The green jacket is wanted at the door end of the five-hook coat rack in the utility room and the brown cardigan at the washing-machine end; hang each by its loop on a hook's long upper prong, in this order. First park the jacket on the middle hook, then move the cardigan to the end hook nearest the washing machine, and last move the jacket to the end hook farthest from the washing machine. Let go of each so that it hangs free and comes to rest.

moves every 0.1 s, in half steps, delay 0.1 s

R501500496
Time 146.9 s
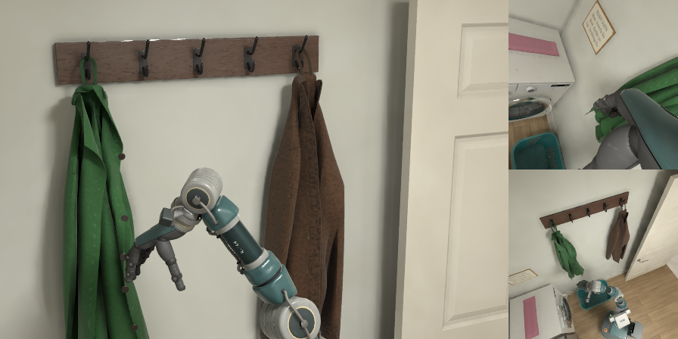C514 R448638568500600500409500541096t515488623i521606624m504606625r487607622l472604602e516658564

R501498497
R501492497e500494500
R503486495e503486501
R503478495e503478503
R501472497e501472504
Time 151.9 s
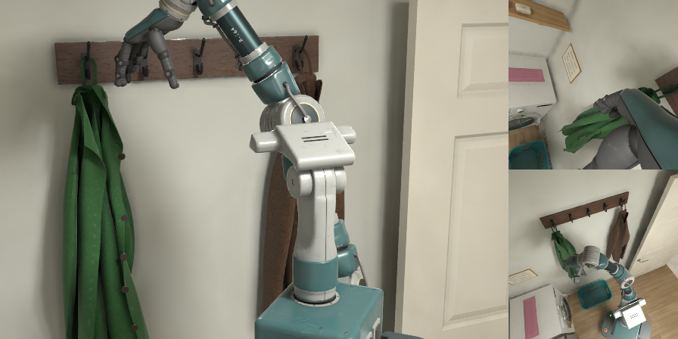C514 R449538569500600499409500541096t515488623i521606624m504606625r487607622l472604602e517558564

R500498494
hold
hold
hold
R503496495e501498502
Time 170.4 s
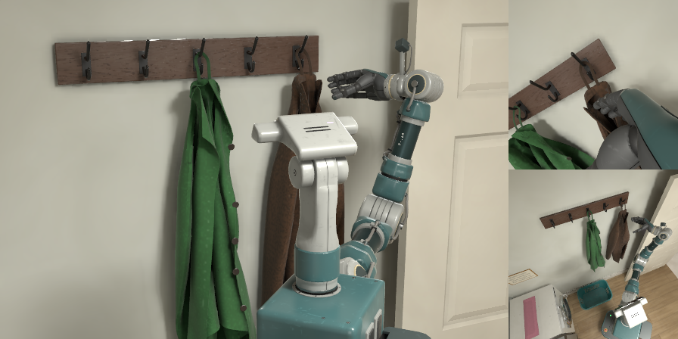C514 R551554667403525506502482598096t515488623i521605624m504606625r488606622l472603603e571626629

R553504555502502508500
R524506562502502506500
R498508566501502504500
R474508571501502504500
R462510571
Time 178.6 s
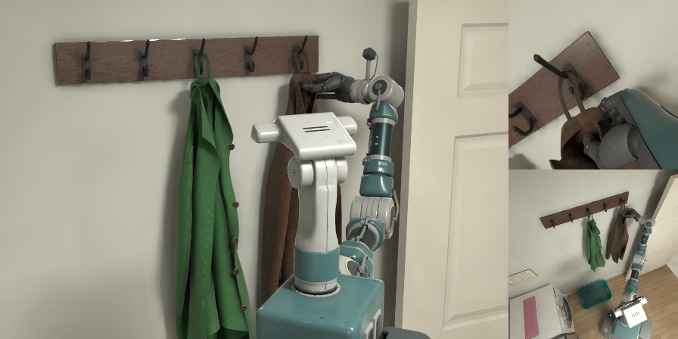C514 R533558701402517507503480598015t517543620i521570624m505575625r487581622l473588609e567625630

R505484484484502495500l500499500
R507478477479500492500t501516493l500499500
R508474472477500493500
R506472473479500492500t503518492i500492499m499491498r501496499l500499500
R509468474483500493500l500499500
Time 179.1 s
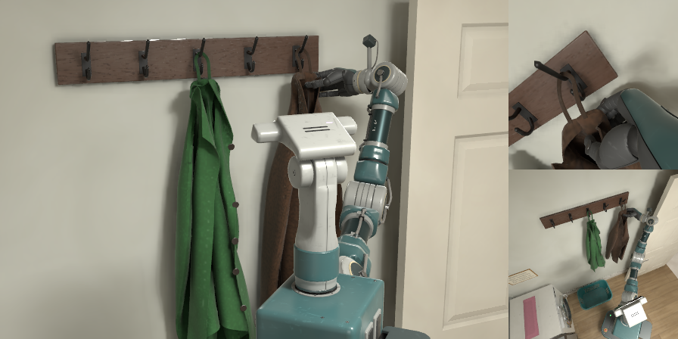C514 R534554698403524504502494600014t515542620i520568624m505573625r487581622l473585609e562616630

R510460472490500495500
R511452469t505520491m500490498l500499500
R513446467
R513450462t505520490i500492498
R515462453
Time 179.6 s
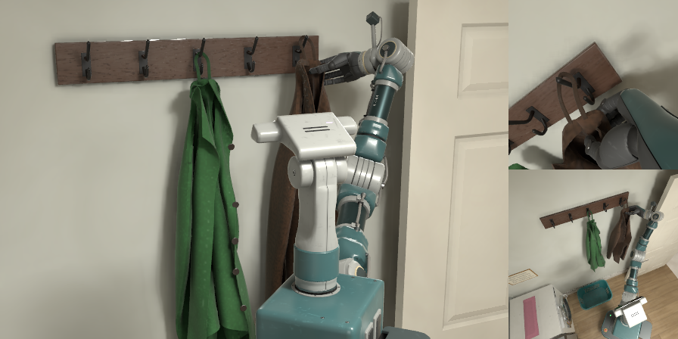C514 R537544691404527501502503600013t515542621i520568625m504573625r487581621l473584609e559599625

R517476442
R521488426
R512496410
R497500398
R485502392500498500500e516538512
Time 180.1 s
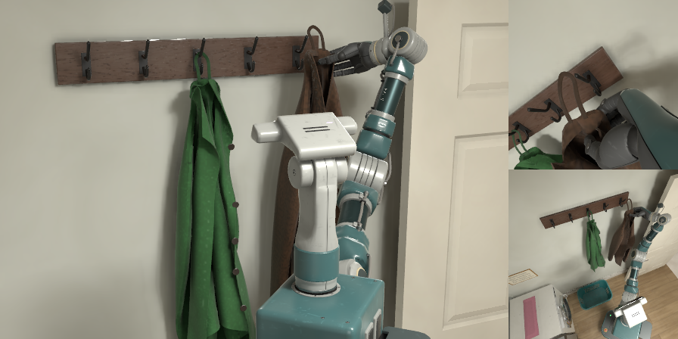C514 R541538676404527502503503600013t515542621i520568625m504573625r487581621l473584609e560600625

R476504390e537538505
R461506397498496501500t505521490m500490497l499499500e538534501
R447506404498494501500e521526502
R429504415e499514504
R414502426e485504507
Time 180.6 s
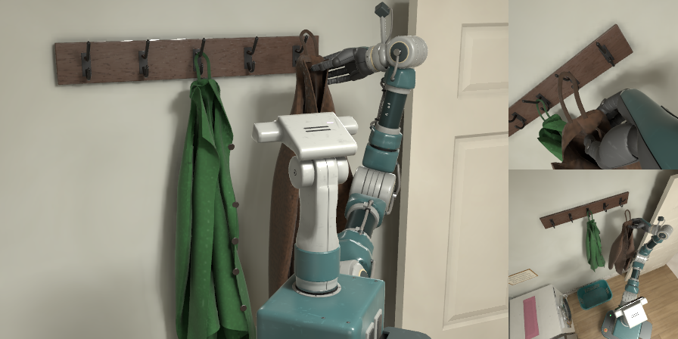C514 R534540649404527501502503600013t515543621i520568625m504573625r487581621l472583609e566608626

R405500438t505521489m500489497l500499500
R402498443500496500500
R402498449
R403498453
R402498455
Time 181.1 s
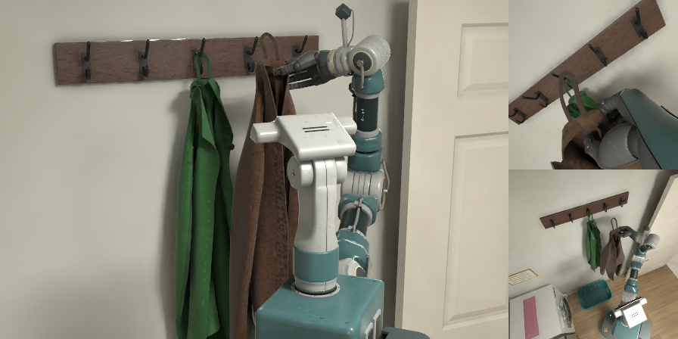C514 R509541633404527499500503600013t516543621i520569625m504573625r487581621l472582609e560607628

R401498458500498500500
R401498458e476480497
R401496458
R405496457
R402496455503498501500
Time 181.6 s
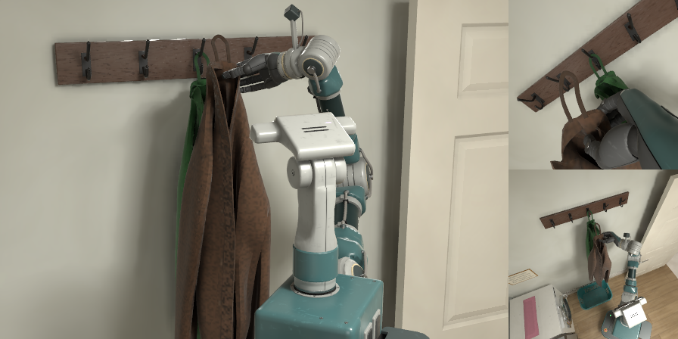C514 R482541623404528498499504600013t516543621i520569625m504573625r487581621l472582609e552601627

R401496458
R402496462500498500500
R402496468t505522488i501491498r500497500l500499500
R402496474e450478487
R401494485501498502500e452482486
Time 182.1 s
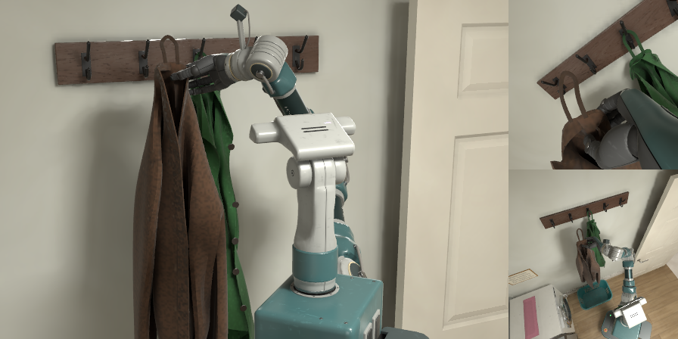C514 R454541614404528497498503600013t516543621i520569625m504573625r487581621l472581609e537593624

R402494495e450486487
R406494513e444494488
R411492530e443502491
R420492544e451504490
R428490552501498502500
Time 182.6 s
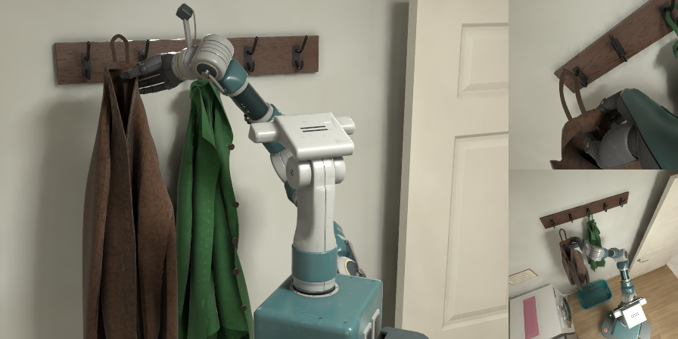C514 R428540616404528496497503600013t516543621i521569625m505573625r487581622l472581609e522589620

R442490550
R452490542
R465492528
R478492515
R491494505
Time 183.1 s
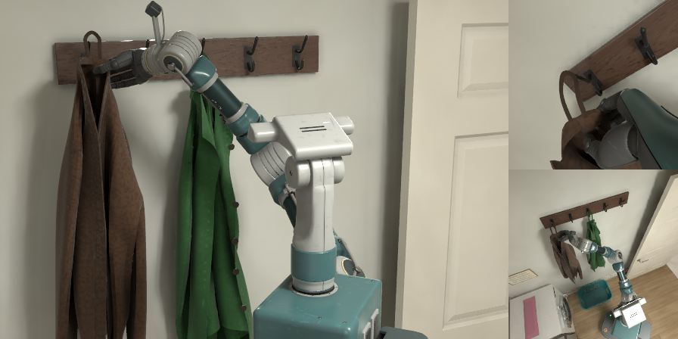C514 R412538629404527495496504600013t516543621i521569625m505573625r487581622l472581609e512588617

R500496500
hold
hold
hold
hold
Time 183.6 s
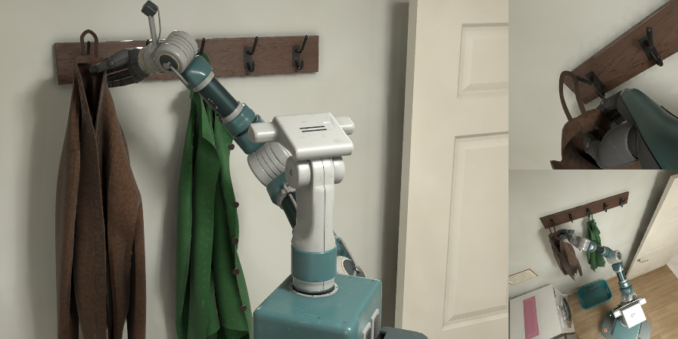C514 R410538631404527495496503600013t516543621i521569625m505573625r487581622l472581609e511588616

hold
R506496492
hold
hold
hold
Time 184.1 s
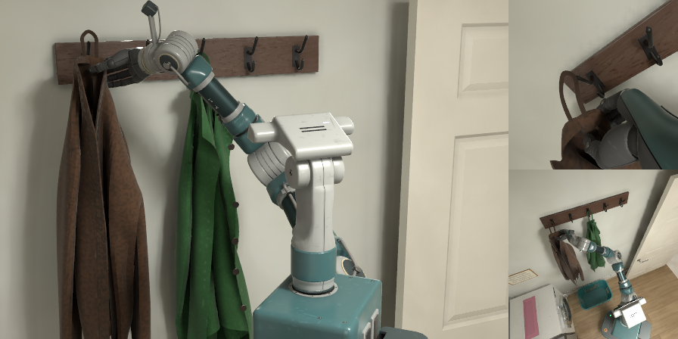C514 R410538630404527495496503600013t516543621i521569625m505573625r487581622l472581609e511588616

hold
R506494500497496499500
R508494506495492497500
R510494512495490497500
R506498519495490497500t504523488i500492499m499489497l500499500
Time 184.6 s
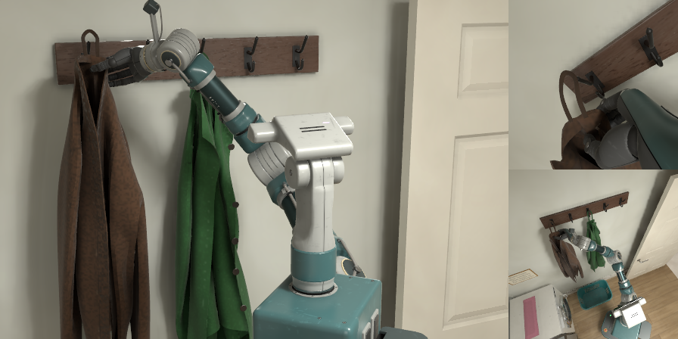C514 R411538631404528492493505600013t516543621i521569625m505573625r487581622l472581609e511588616

R498504528496494499500
R489514533
R486526530
R488534523i500490498l500499500
R493538519
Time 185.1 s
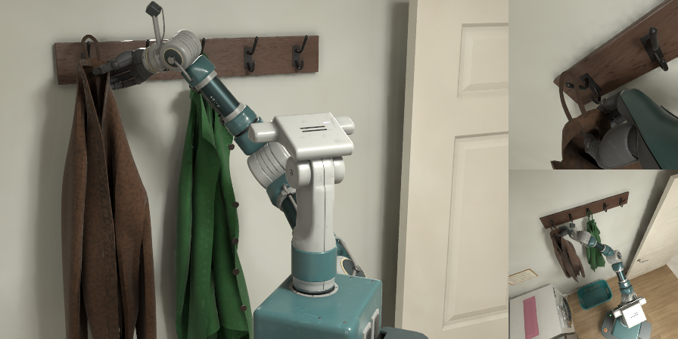C514 R409541639405529487489508599013t516543621i521569625m504573625r487581622l472580609e511591618

R497536516
R496534514504500501500
R495528512507500502500t505523487i501491498l500498500
R493522511514498504500
R495518510519500507500
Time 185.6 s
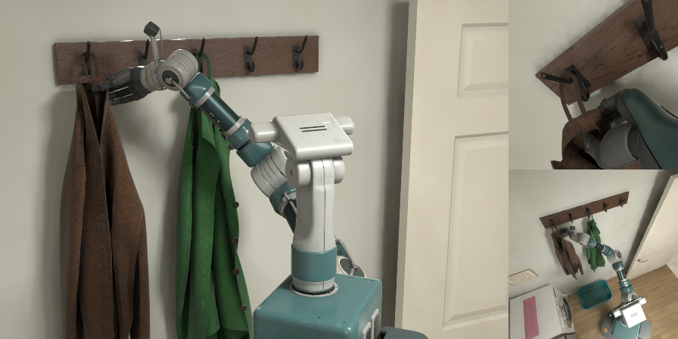C514 R407551645405528488489506599013t516543621i521569625m504573625r487581622l472579609e513598623

R497516509521500508500
R500512506519500509500i500490498r501497500l500498500
R499510504517500507500
R500506500512500505500
R499502498
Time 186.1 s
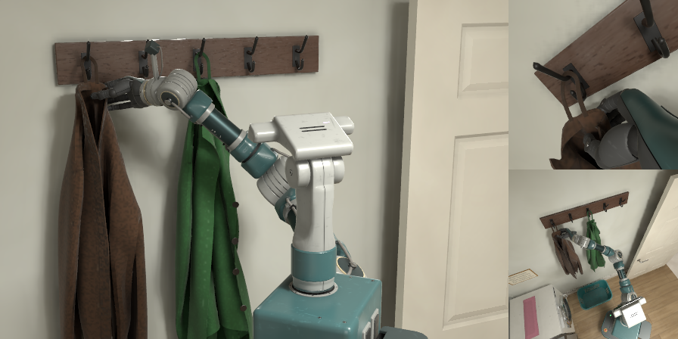C514 R405555649403524492489489599013t517544621i521570625m504572625r487580622l472576609e517604627

R501500496503500501500t503523487r500497500l500498500
hold
hold
hold
Rt503523487l500498500
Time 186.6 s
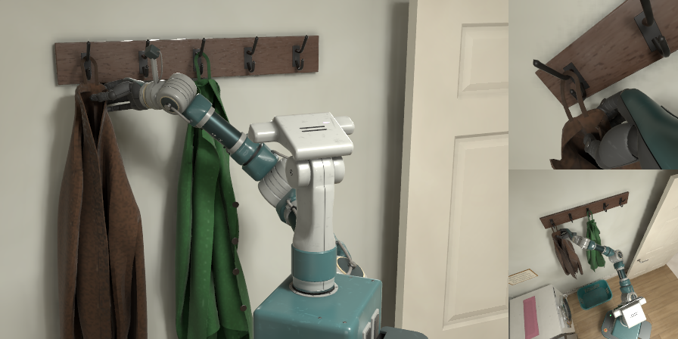C514 R405556649403523493489486598013t516544621i521570625m504573625r487580622l472574609e517605627

R503498497
hold
hold
Rl500498500
hold
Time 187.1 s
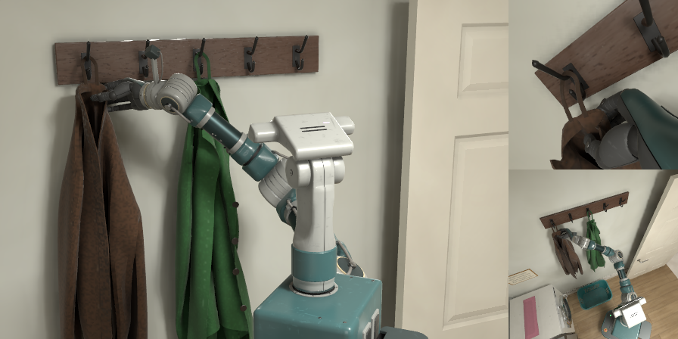C514 R405556650403523493489486598013t516544621i521570625m504573625r487580622l472572609e517605627

hold
R501500496t501512494i500495499m500494498r500498500l500499500
R501500497t499500500i500499500m500499500r500500501l500501500
R501502497t500499500i500501500m500501500r500501500
R501504497t500499500i500502500m500502500r500502500l500503500
R501504497t500499500i500502500m500502500r500503499l500503500
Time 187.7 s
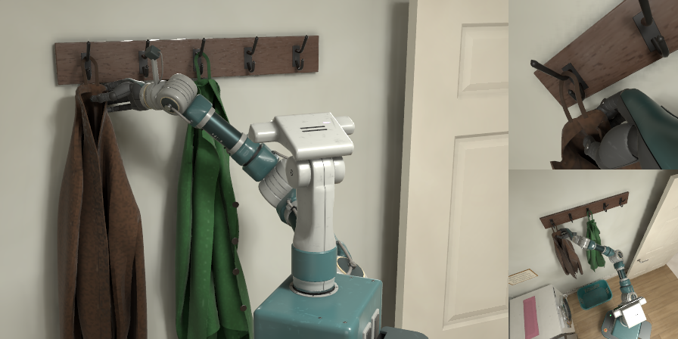C514 R405556650403523493489486598017t516541621i520571625m504574626r487582623l472573609e517605627

R499504498t500498500i500503500m500503500r500503500l500503500
R499504498t500484502i500509500m499508500r500507500l500508500
Rt500475503i501514500m499513500r500512500l500512500
R501502497t500472503i501516500m499517500r501514499l500515499
R501500497t499475501i500516500m500522498r501515499l500514496
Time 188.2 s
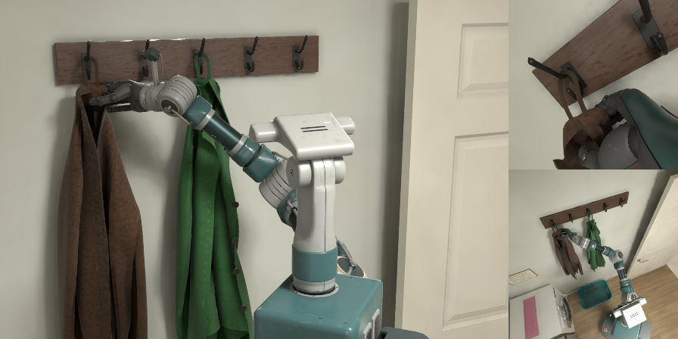C514 R405557650403523493489486598049t516522624i521584625m504586626r487593622l472586609e517606628

Rt499478500i500513500m500517499r501508500l500513495
Rt500481499i500513499m501511500r500506500l500512494
Rt500486499
Rt500492499i500504499
R507498496m500499500
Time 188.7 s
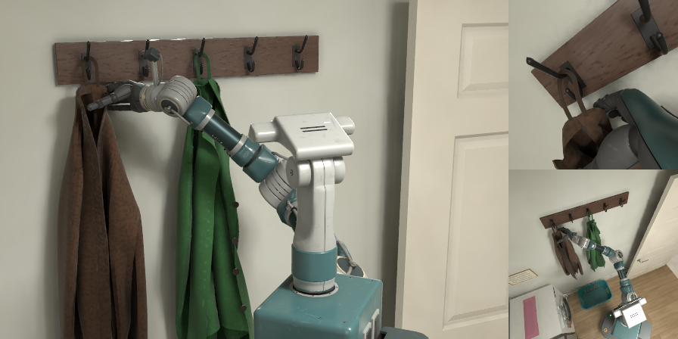C514 R405557651403523493489486598096t515490624i521605624m504607625r488607622l473601604e517606628

R522498497m500499500
R541498498
R563498499
R576496495
R578494482
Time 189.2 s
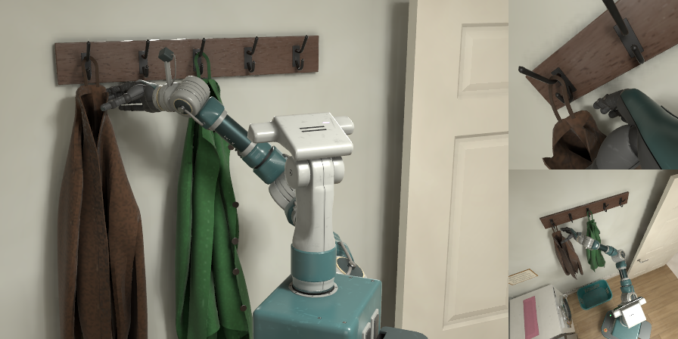C514 R415558651403523493489486599096t515488623i521605624m504606625r488607622l473601604e523608630

R571494459499502498500
R562492432
R562486418499504498500e534494500
R568486418499506496500e535490497
R580488433499506496500e537494499
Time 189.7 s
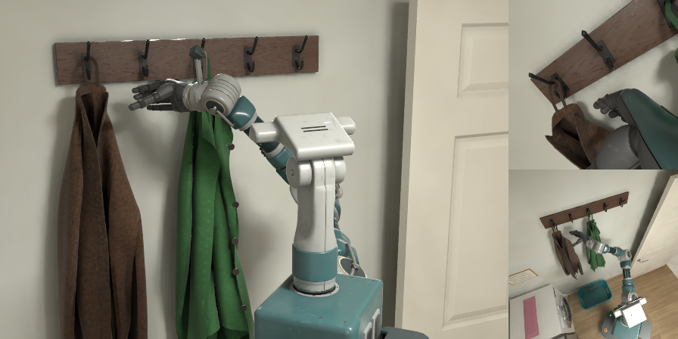C514 R433555637403524496492487599096t515488623i521605624m504606625r488607622l473601604e535609632

R591490457499508496500e544502501
R600492483499510496500
R605496507499510496500
R605498521498510494500
R604498530498512494500
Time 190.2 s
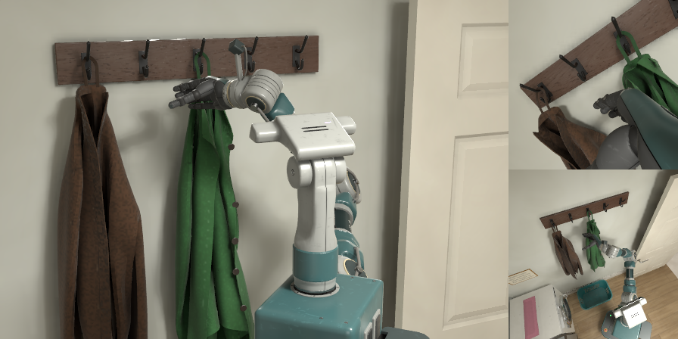C514 R458554632404527504501488599096t515488623i521605624m504606625r488607622l473601604e546610631

R603496533499512496500
R603498533499512496500
R599498536499512496500
R589500543498512494500
R571502551499512496500
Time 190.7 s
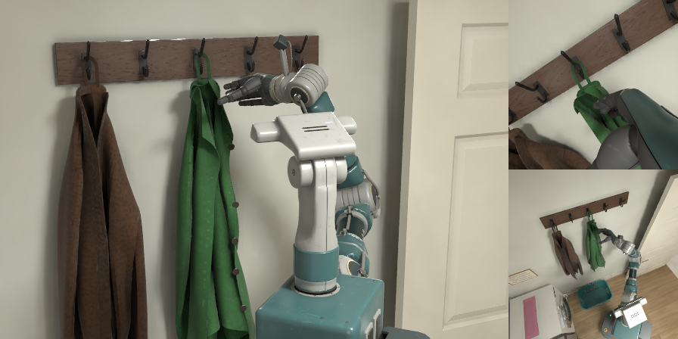C514 R485554643406530514511490599096t515488623i521605624m504606625r488607622l473602604e558616631

R541504558499510496500
R510506564499508496500
R480508571501506497500
R463510570501506497500
R463510562500506500500
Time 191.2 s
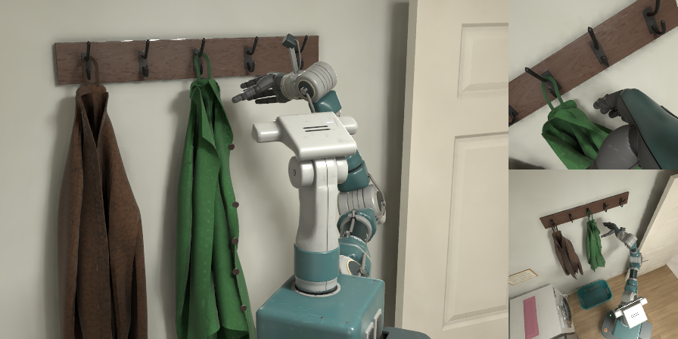C514 R490556661408534520518490598096t515488623i521605624m504606625r488607622l473602604e561620631

R469506548500504500500
R479504532
R488500516500502500500
R497500505
hold
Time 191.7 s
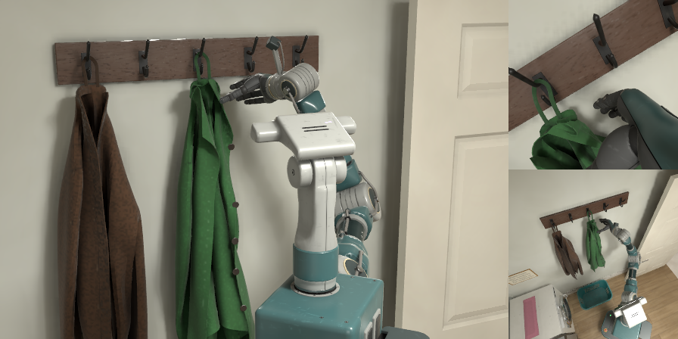C514 R484557672409534522520490597096t515488623i521605624m504606625r488607622l473602603e558619632

hold
hold
hold
hold
Rl499502499
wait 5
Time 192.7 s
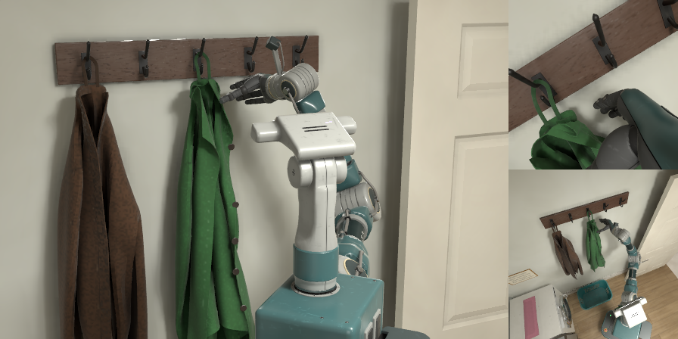C514 R484557672409534523521490597096t515488623i521605624m504606625r488607622l472604602e558619632

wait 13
R487500500t500507501i500494501m500497500r500498500l500498501e504498499
R474500504t500510501i500492501m500495500r500495500l500497502
R461502508t500509501i500493500m500495500
R451504511t500507500i500495500m500495500r500496500
R449502510t500507500i500494500m500495500r500496500l500497502
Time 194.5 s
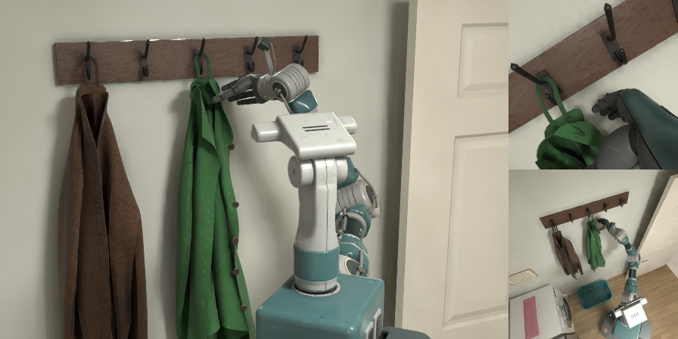C514 R478558674409534523521490597086t515498624i521596625m504601625r488602622l472601604e557618632

R452500509t500506500i500494500m500495500r500496500l500497502
R464498505t500507500i500494500m500495500r500496500l500497502
R477498501t500507500i500494500m500495500r500496500l500496502
R491496497t500507500i500494500m500495500r500496500l500496502
R499498496t501501500i500494500m500495500r500496500
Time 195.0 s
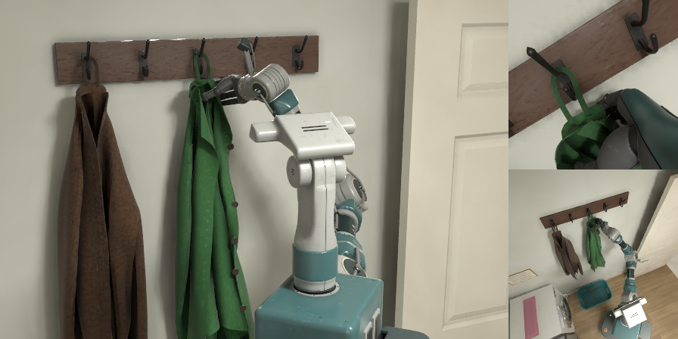C514 R467558677409534523521490597067t514508624i521587625m504593625r488595622l472596607e551615632

Ri500494500m500495500r500496500l500496502
Ri500500501m500495500r500496500l500496502
Ri500502500m500495500r500496500l500496501
Rm500495500r500496500l500495501
Rm500495500r500495500l500497500
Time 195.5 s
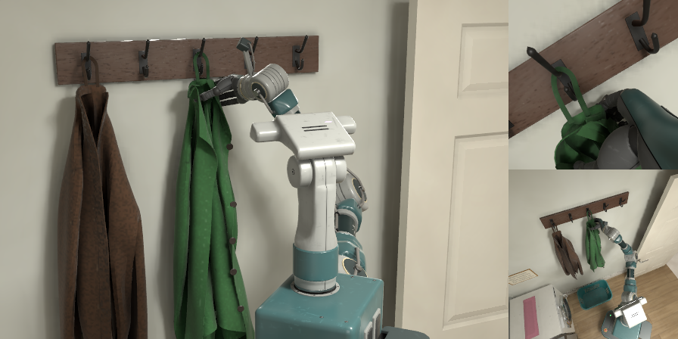C514 R467558677409534523521491597062t515508624i521584626m504585625r488589622l473588610e550615632

Rm500495500r500495500l500500499
Rm499495500r500495500l499502499
Rt500507500i500497500m500499500r500493500l499500498
Rt501519499i500491500m500497499l499497498
Rt502529496i500485499m500494499
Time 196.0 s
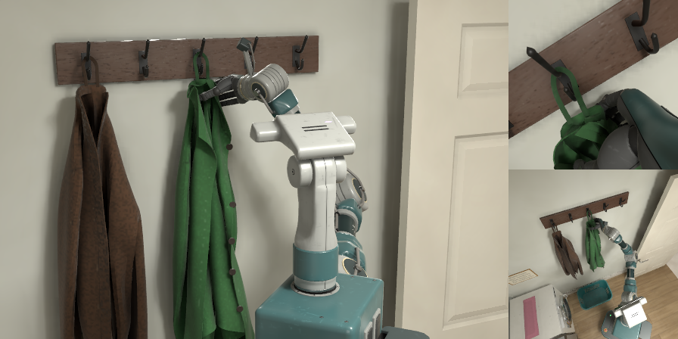C514 R467558677409534523521490597054t515512624i521583625m504580625r488581622l473582610e550615632

Rt502526495i500487499m500494499r500496499
Rt500523494i500485498m500487498r500494499l500499500
R498500494t499519494i499485497m500486498r500496499l500493500
Rt499516494i499487497m500486498r500496500l500489500
R500500492t499518493m500486497l500490500
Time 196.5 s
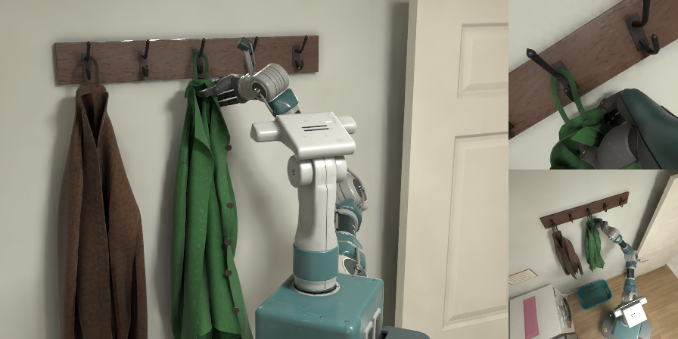C514 R467558677409534523521491597022t520534622i521568624m504575625r488576621l473575609e550615632

Rr500497500
Rt498519493r500497500l500499500
R502500493497500499500l500499500
R503496489493500498500
R505488484486500496500
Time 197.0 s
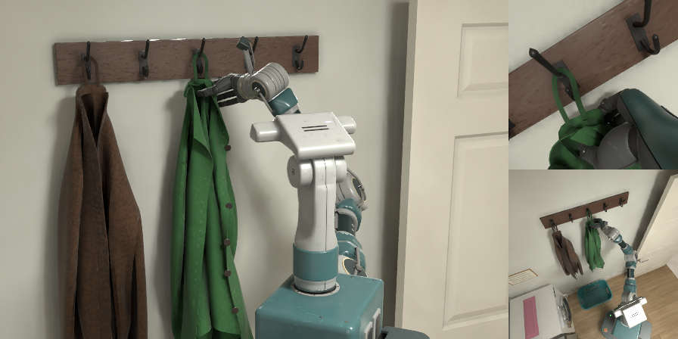C514 R467558677409535522520491597022t520534622i520567624m504574626r488574622l472569609e550615632

R505482477479500492500
R508476472476502491500
R509470470474500489500
R511468469474500491500
R512466473479500494500
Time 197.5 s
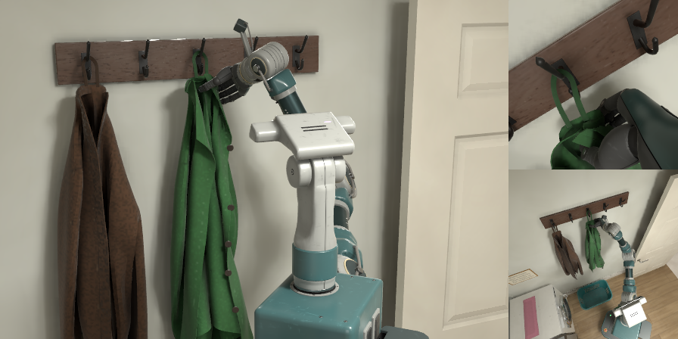C514 R468554672412545514521509597022t518533622i520567624m504574626r488575622l472570609e544606630

R515462474486500494500e485458480
R516452470e489458478
R516444465e488460476
R516440464
R516448459
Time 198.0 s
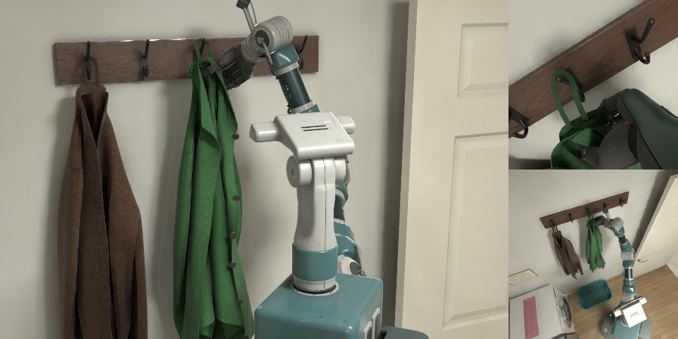C514 R472544665414549510521516596022t518533622i520567624m504574626r488574622l472570609e539594625

R520460450i501491498r500496499l502498500
R527474445
R533484446
R541490458499500503500
R550494480
